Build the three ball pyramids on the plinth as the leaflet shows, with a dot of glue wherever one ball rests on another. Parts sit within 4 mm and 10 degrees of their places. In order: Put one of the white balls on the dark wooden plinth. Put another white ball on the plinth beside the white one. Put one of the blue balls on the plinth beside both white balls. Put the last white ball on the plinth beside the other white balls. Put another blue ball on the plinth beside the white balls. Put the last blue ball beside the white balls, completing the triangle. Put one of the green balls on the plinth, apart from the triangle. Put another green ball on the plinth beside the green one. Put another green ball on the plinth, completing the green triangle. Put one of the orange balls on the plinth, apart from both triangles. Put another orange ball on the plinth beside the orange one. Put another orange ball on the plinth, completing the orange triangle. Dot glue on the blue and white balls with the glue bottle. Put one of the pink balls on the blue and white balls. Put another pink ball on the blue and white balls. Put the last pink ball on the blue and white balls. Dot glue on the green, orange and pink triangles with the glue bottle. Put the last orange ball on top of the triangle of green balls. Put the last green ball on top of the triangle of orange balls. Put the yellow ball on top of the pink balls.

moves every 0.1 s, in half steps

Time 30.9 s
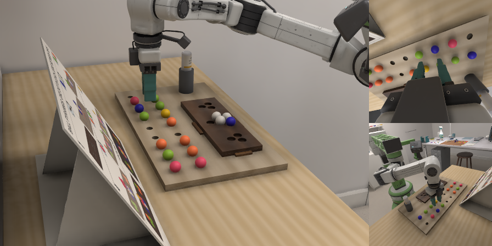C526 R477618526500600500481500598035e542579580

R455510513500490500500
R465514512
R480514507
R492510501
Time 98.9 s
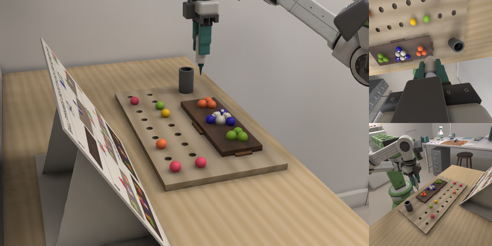C526 R510593544500600500467500595027e563562603

R464500594e520520531
R466500586e520508525
R471502574e525488518
R478504555e521486511
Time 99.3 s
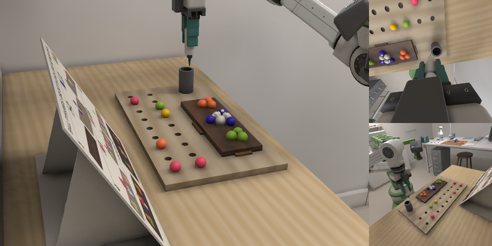C526 R503594561500600500467500595027e568563609

R486504537e511498509
R493506520e506504506
R497506508
hold
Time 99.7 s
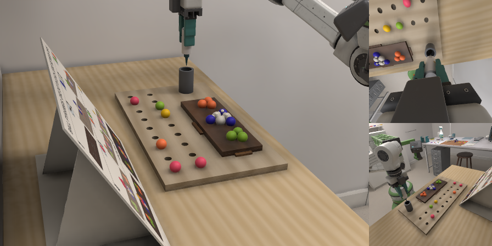C526 R502595565500600500467500595027e570563610

hold
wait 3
R500516500
R500536500
R500550500
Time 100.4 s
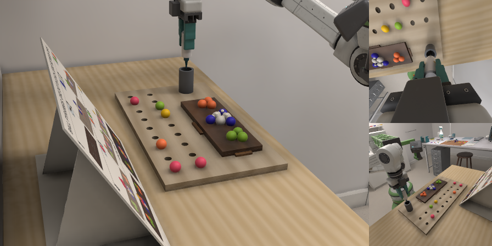C526 R502599565500600500467500595027e569565611

R502552500
R500546500
R500538500
R500526500
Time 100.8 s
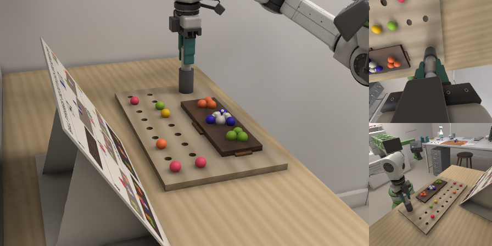C526 R502608565500600500467500595027e569571613

R500518500e504504504
R500510500
R502504500500500500517
R502502500
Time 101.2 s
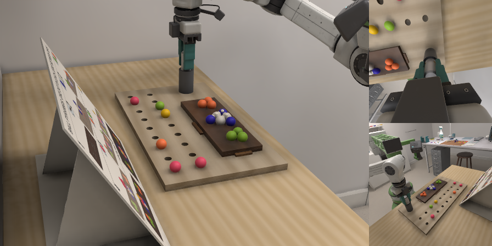C526 R502611565500600500467500595027e569572614

hold
hold
hold
hold
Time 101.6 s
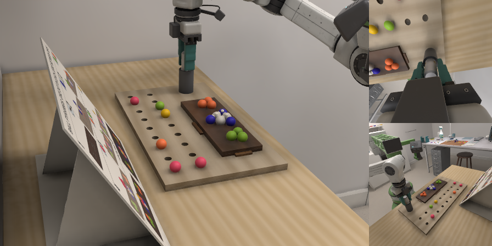C526 R502612565500600500467500595040e569572614

hold
hold
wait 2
R486496495
R469494488
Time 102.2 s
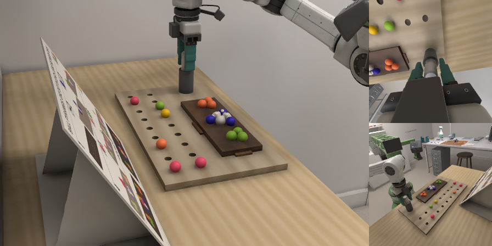C526 R501611564500600500467500595044e569572613

R445494476
R428496467500498500497
R426504461500488500500e444504440
R437512458500476500500
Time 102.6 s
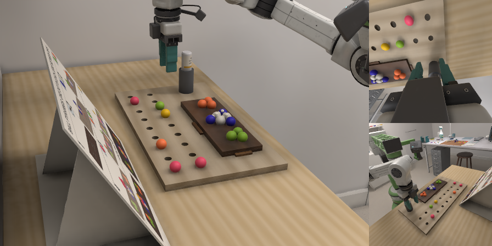C526 R487611558501600500464501593044e558573603

R443516454500468502500
R447520452500466502495
R453520459500464502500
R458518463500466502500
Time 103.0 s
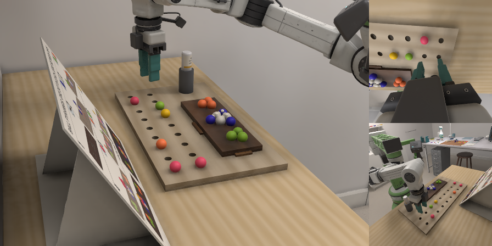C526 R476615549501600500443501582036e548577591

R464518466500472502500
R468520468500480502500
R472520476502490500500e484508465
R479520481500496500500e488504473
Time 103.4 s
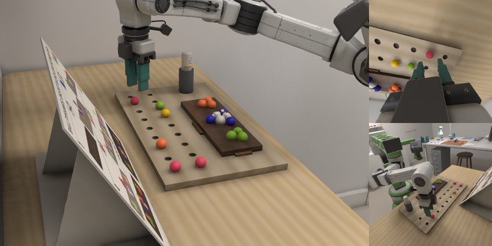C526 R469619543501600500431500572036e543579582

R489514489
R496508498
hold
hold
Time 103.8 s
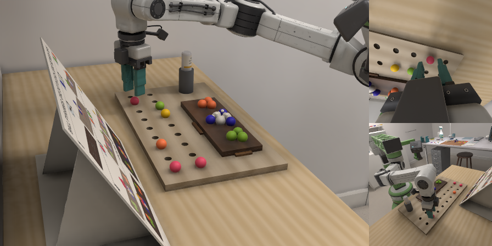C526 R467621541500600500430501572036e542580581

R500500500
hold
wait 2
R502512500
R502524498
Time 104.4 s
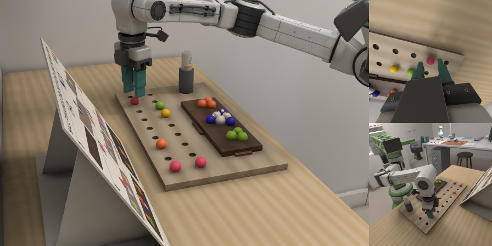C526 R468623541500600500430500572036e542581581

R500530500
R500526500500500500483
R502518500
R502510500
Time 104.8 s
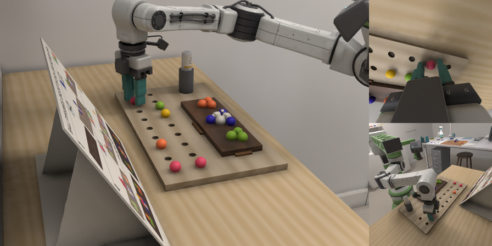C526 R468628541500600500430500572036e542584582

R500504502
hold
R500500500
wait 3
R500484500
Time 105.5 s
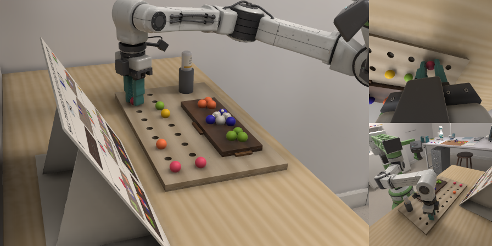C526 R468628541500600500430501572023e542584582

R502466498
R514438493e508464499
R531426484e512452503
R558434472502498500500
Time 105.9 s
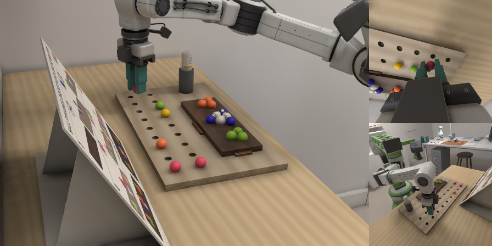C526 R471617539500600500430500572023e543578582

R581460461500496500500
R593480456500494500500
R597492452e524486536
R599500450500496498500e520486527
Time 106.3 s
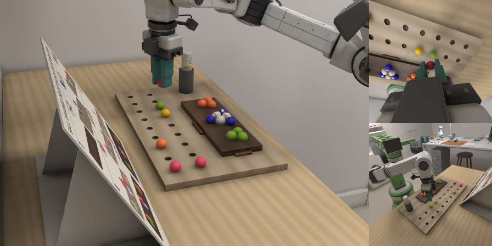C526 R489612530499600501428499570023e548574590

R599500452498496498500e517488521
R597500452498494498500e515488517
R597500452500494498500
R591502456500496498500
